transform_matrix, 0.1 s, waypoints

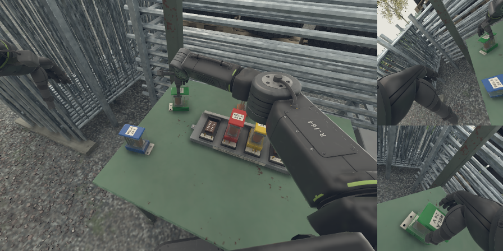R 713 -36 114, 1 6 -100, 99 -10 0, 69, tips 13 -1 104, 18 80 106, 3 81 105, -11 82 102, -23 80 90. L 495 280 298, 0 0 -100, -100 0 0, 81, tips 13 10 103, 18 -89 104, 3 -90 105, -11 -90 102, -24 -88 86. Base. Camera 131 -8 555, 64 -8 -77, -12 -99 0
right matrix: 0.103 0.995 0.007 0.713 0.993 -0.103 0.064 -0.036 0.065 0.000 -0.998 0.114; gripper: 0.069; thumb: 0.013 -0.001 0.104; index: 0.018 0.080 0.106; middle: 0.003 0.081 0.105; ring: -0.011 0.082 0.102; little: -0.023 0.080 0.090
left matrix: 0.000 -1.000 -0.002 0.495 -1.000 0.000 -0.001 0.280 0.001 0.002 -1.000 0.298; gripper: 0.081; thumb: 0.013 0.010 0.103; index: 0.018 -0.089 0.104; middle: 0.003 -0.090 0.105; ring: -0.011 -0.090 0.102; little: -0.024 -0.088 0.086
base: 0.000 0.000 0.000

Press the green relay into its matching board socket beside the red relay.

right matrix: 0.100 0.995 0.005 0.712 0.993 -0.100 0.062 -0.037 0.063 -0.001 -0.998 0.093; gripper: 0.057; thumb: 0.013 0.007 0.105; index: 0.018 0.077 0.106; middle: 0.003 0.077 0.105; ring: -0.010 0.078 0.102; little: -0.023 0.077 0.091
left matrix: 0.000 -1.000 -0.001 0.496 -1.000 0.000 0.000 0.280 0.000 0.001 -1.000 0.297
